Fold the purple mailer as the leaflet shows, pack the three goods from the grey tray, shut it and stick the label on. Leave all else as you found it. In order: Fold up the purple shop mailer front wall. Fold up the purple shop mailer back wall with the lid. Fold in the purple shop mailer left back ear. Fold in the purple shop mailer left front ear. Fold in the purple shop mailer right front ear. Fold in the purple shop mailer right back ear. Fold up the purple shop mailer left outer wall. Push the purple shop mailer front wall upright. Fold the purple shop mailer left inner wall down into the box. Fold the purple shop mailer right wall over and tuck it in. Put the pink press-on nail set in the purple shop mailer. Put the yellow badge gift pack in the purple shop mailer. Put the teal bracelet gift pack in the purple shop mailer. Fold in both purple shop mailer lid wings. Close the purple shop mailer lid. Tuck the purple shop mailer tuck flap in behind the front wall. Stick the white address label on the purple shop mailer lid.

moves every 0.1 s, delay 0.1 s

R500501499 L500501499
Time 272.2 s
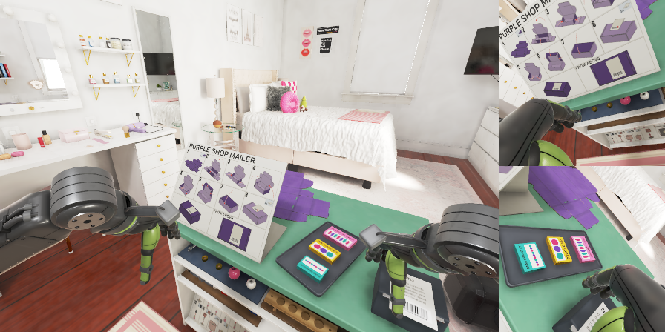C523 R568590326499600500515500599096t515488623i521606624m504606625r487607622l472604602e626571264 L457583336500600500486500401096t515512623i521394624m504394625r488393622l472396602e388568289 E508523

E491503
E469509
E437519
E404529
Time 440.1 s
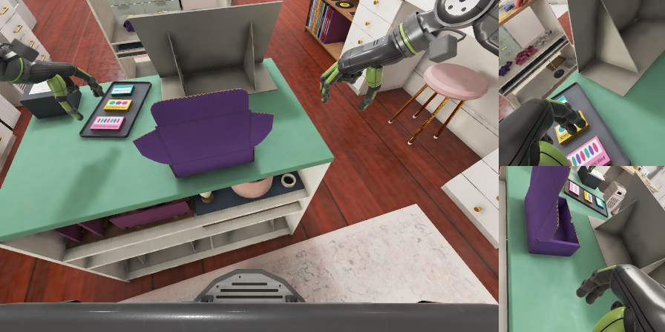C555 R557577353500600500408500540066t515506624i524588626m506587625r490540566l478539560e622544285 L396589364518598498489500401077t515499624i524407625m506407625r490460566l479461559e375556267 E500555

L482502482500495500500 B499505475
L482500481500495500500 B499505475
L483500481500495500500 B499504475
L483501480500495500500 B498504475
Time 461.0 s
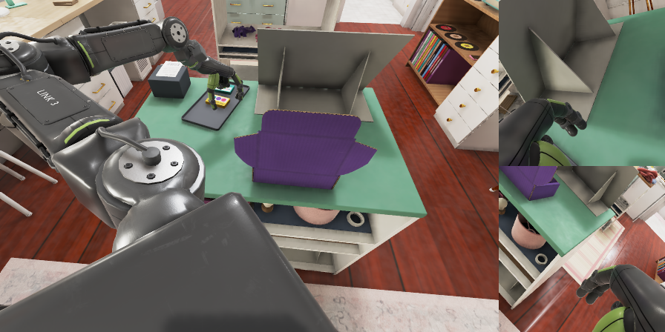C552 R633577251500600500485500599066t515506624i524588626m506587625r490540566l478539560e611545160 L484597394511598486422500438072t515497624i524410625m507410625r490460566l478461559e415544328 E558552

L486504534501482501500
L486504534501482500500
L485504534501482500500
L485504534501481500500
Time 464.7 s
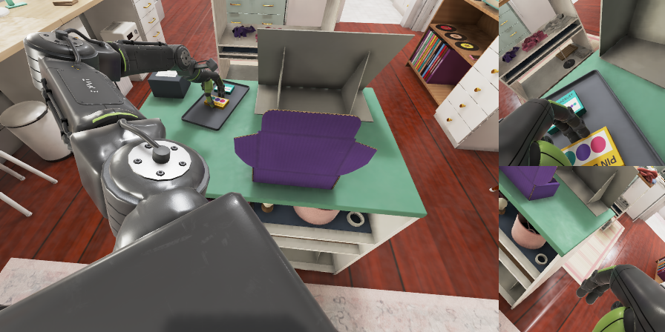C552 R633577251500600500485500599066t515506624i524588626m506587625r490540566l478539560e611545160 L472618423516598493462500407045t515484624i524424625m506424625r490460563l479461557e425546340 E558552

Lr500500497l501500498
Lr500500497l500500498
hold
Lm500509498r500499497l500500498
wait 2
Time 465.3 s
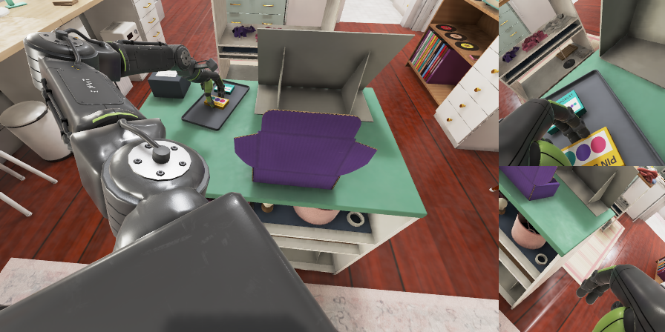C552 R633577251500600500485500599066t515506624i524588626m506587625r490540566l478539560e611545160 L472618423516598493462500407045t515484624i523425625m506424625r490460558l479461553e425546340 E558552

Lt500483497r500499499l500499499
hold
hold
L501489499r499499499l500499499
L502478497500502500500
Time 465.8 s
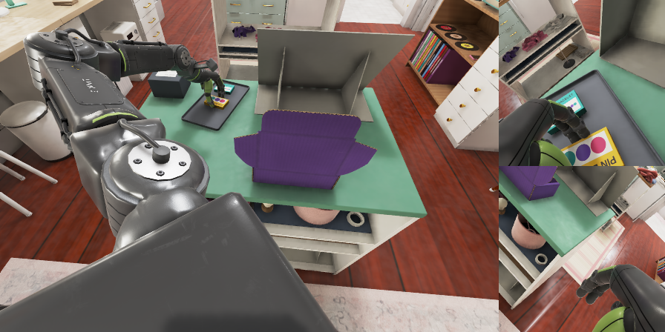C552 R633577251500600500485500599066t515506624i524588626m506587625r490540566l478539560e611545160 L472618423516598493462500407045t515484624i523425625m507424625r491459557l478460552e425546340 E558552

L506473490501506500500
L510474481501511500500
L514476474500515500500e489500489
L516478470499517500500
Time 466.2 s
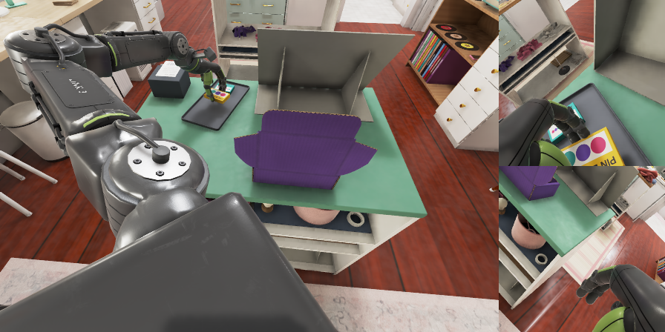C552 R633577251500600500485500599066t515506624i524588626m506587625r490540566l478539560e611545160 L475606418515599492452500412045t514484624i523425625m507424625r490458556l478459551e421544335 E558552

L517479468499519500500
L517479467500519499500
L517482467500519499500
L517487466499519500500
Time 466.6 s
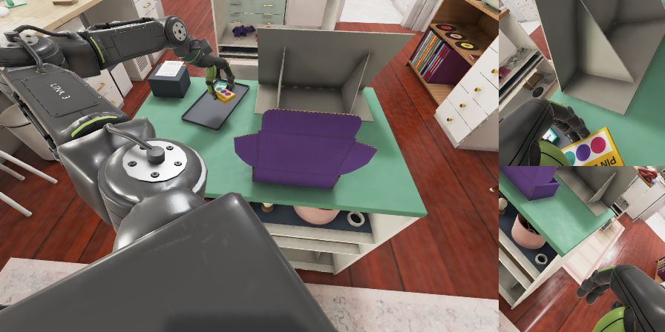C552 R633577251500600500485500599066t515506624i524588626m506587625r490540566l478539560e611545160 L482597404512599488430500429045t514484624i523425625m507424625r490458556l478459551e417543331 E558552

L516492464499519500500
L515497463499519500500
L515500463499519499500
L515500463500519499500
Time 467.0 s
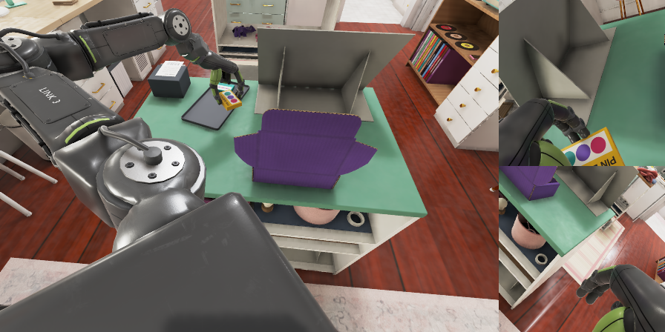C552 R633577251500600500485500599066t515506624i524588626m506587625r490540566l478539560e611545160 L488593390508599486414500449045t514484624i523425625m507424625r490458556l478459551e415543329 E558552

L515500463500519500500
L515500463499519500500
L516500463499519500500
L515501463499519500500
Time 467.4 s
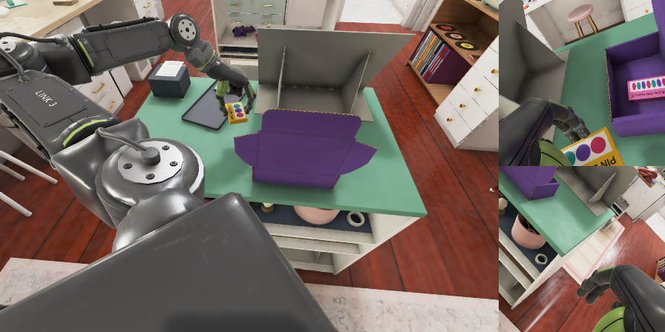C552 R633577251500600500485500599066t515506624i524588626m506587625r490540566l478539560e611545160 L494593374504599484403500475045t514484624i523425625m507424625r490458556l478459551e415544328 E558552

L515500463500518500500
L516500464500518500500e504506506
L522501468499516500500
L530502473499513500500
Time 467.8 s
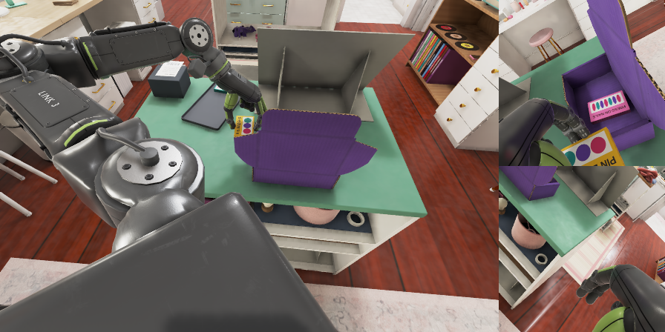C552 R633577251500600500485500599066t515506624i524588626m506587625r490540566l478539560e611545160 L501593359499599483400500503045t514484624i523425625m507424625r490458556l478459551e415545330 E558552

L539503480500509500500t502482497m499508498r500499499
L547503486500506499500
L551504488499504499500
L548504490500503500500
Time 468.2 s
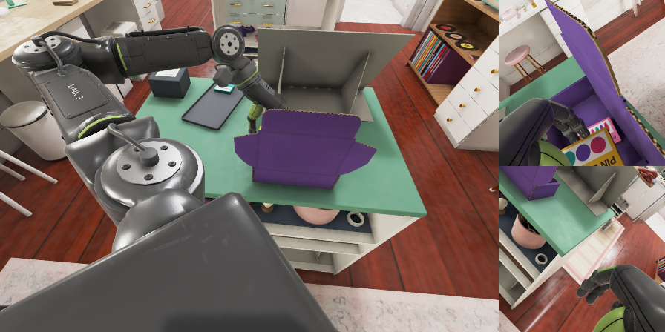C552 R633577251500600500485500599066t515506624i524588626m506587625r490540566l478539560e611545160 L517594349497599483402500518045t515484624i523425625m506424625r490458556l478459551e425547341 E558552

L530502494
hold
L499500499
L498501499500500499500
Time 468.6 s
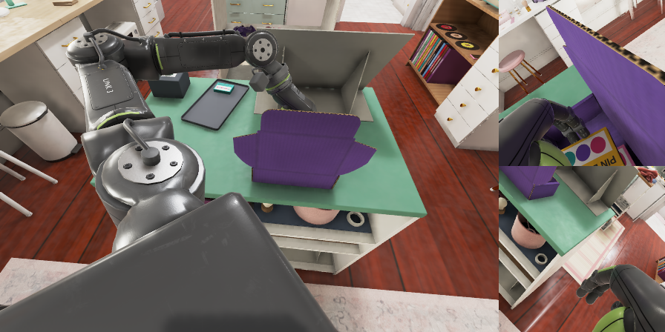C552 R633577251500600500485500599066t515506624i524588626m506587625r490540566l478539560e610545160 L530595347496598483402499521045t515484624i523425625m506424625r490457556l478459551e436550349 E558552

hold
hold
L502514499
L505526498
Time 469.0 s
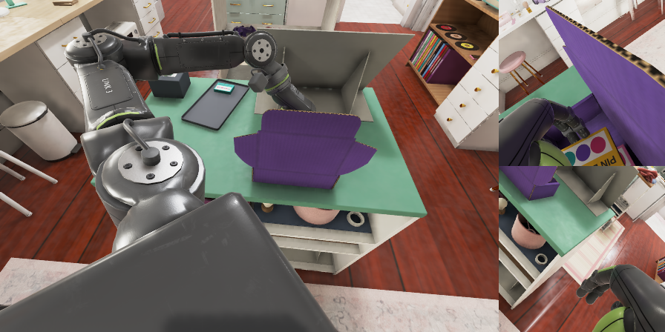C552 R633577251500600500485500599066t515506624i524588626m506587625r490540566l478539560e610545160 L530595347496598483402500521045t515484624i523425625m506424625r490457556l478459551e436549349 E558552

L505530498
L504527499
L503520499
L501515499
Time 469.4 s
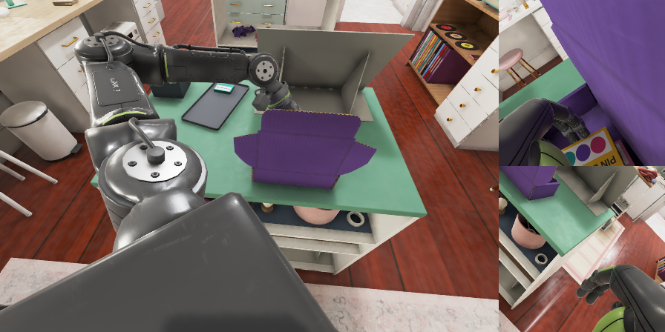C552 R633577251500600500485500599066t515506624i524588626m506587625r490540566l478539560e610545160 L532606347496598483402500521045t515484624i523425625m506424625r490457556l478459551e438551350 E558552

L500512499
L499511499
L500510499
L500509500
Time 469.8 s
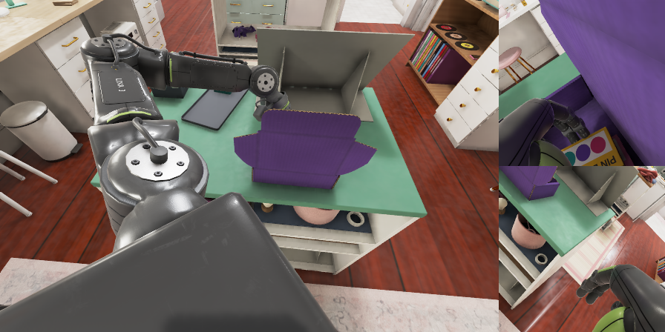C552 R633577251500600500485500599066t515506624i524588626m506587625r490540566l478539560e610545160 L533612346496598483402500521045t515484624i523425625m506424625r490457556l478459551e439551351 E558552

Lt500482497l500499500
L500502499
hold
hold
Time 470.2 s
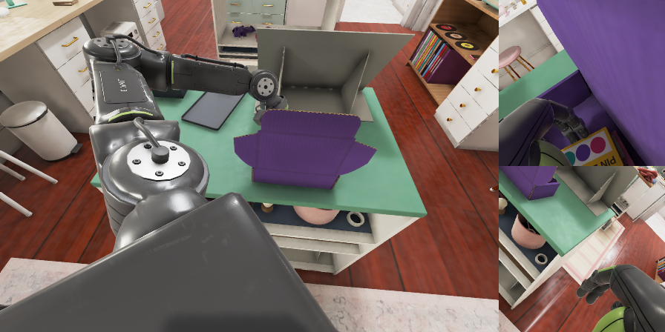C552 R633577251500600500485500599066t515506624i524588626m506587625r490540566l478539560e610545160 L533614347496598483402500521045t514484624i523425625m506424625r490457556l478458551e440552351 E558552

Lt501487498i500507499m500506499
Lt500495500i500502500m500502500
Lt500501500i500499500m500499500
Lt500503500i500497500m500497500
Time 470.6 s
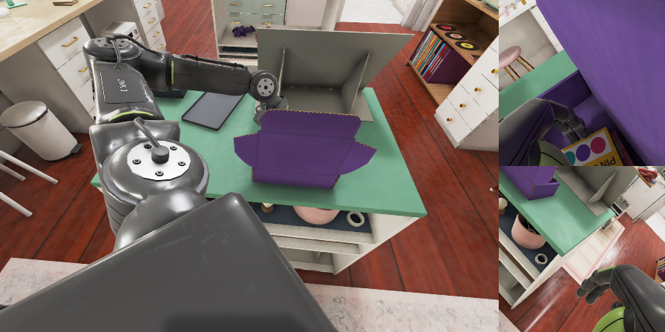C552 R633577251500600500485500599066t515506624i524588626m506587625r490540566l478539560e610545160 L533614346496598483402500521046t514485624i524425625m506424625r490457556l478458551e440552351 E558552

Lt500505500i500495500m500495500
Lt501512500i500487500m500487500r500501504l501502503
Lt501509500i500489500m500490500l501503504
Lt501505500r500502507l500501503
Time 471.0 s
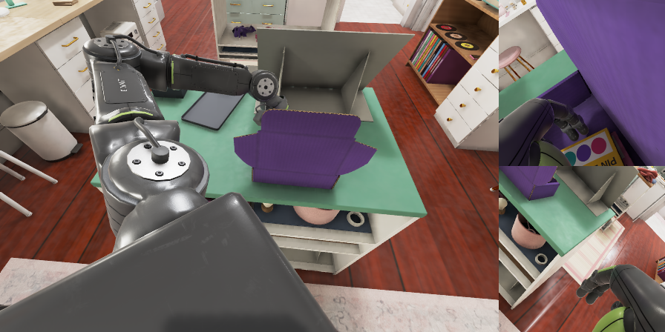C552 R633577251500600500485500599066t515506624i524588626m506587625r490540566l478539560e610545160 L533614346496598483402500521064t514494625i524415625m506414626r490458558l478459553e440552351 E558552

Lr500501504l500500502
Lr500500502l500500502
Lr500500502
Lr500500502l500500502
L499499499r500500502
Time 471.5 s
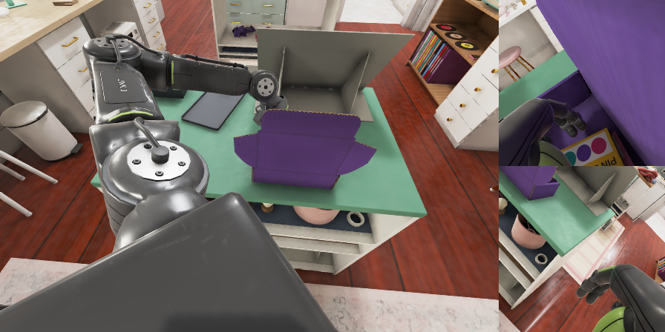C552 R633577251500600500485500599066t515506624i524588626m506587625r490540566l478539560e610545160 L533614346496598483402500521070t515496625i524411625m506411625r490459563l478460556e440552351 E558552

L499492499r500500502l501500502
L500483500
L499477500
L498474501l500501501
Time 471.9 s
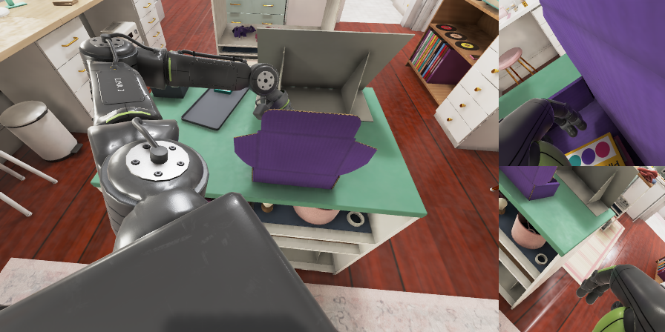C552 R633577251500600500485500599066t515506624i524588626m506587625r490540566l478539560e610545160 L533609346497598483402500521070t515496625i524411625m506411625r490459565l479460558e439551351 E558552

L494469503
L489466504
L478474506500498500500
L467486507500496500500e471494480
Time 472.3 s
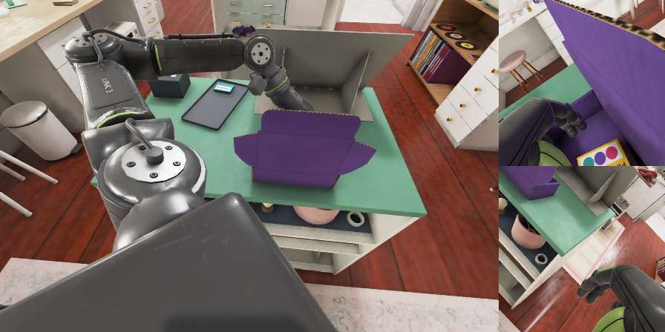C552 R633577251500600500485500599066t515506624i524588626m506587625r490540566l478539560e610545160 L529595348497599483402500521070t515496625i524411625m506411625r490459566l478461559e436549348 E558552

L459495507500494500500e468496474
L456499507500494500500
L455501508500494501500
L458501510499493501500
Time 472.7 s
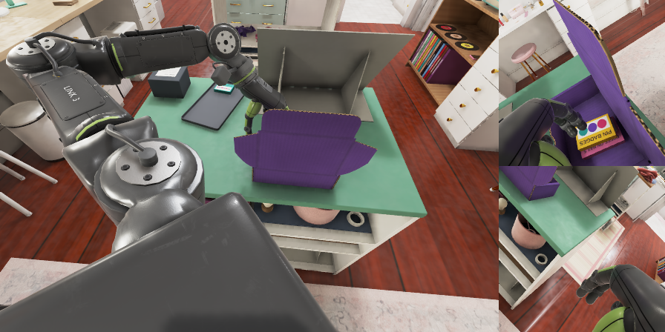C552 R633577251500600500485500599066t515506624i524588626m506587625r490540566l478539560e611545160 L511593351499599483401501512070t515496625i524411625m506411625r490459566l478461559e422547337 E558552

L469502522499489500500
L482503535500484500500
L488504541500482501500
L490505542500482501500
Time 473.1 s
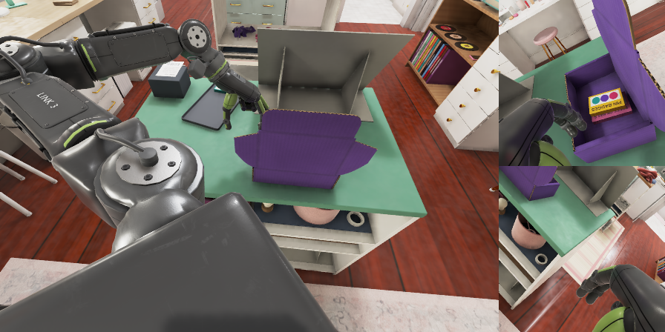C552 R633577251500600500485500599066t515506624i524588626m506587625r490540566l478539560e611545160 L499594365502598482401500489070t515496625i524411625m506411625r490459566l478461559e415545329 E558552

L490505541501483501500
L489504541501482500500
L488503541501482500500
L489504540501482500500e506503508
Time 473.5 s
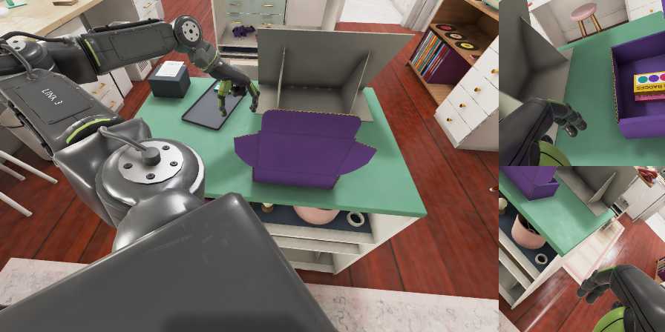C552 R633577251500600500485500599066t515506624i524588626m506587625r490540566l478539560e611545160 L494595381506598483406500466070t515496625i524411625m506411625r490459566l478461559e416544330 E558552

L489504540501482501500
L489504540501482500500
L489504540500482500500
L489504540500482501500
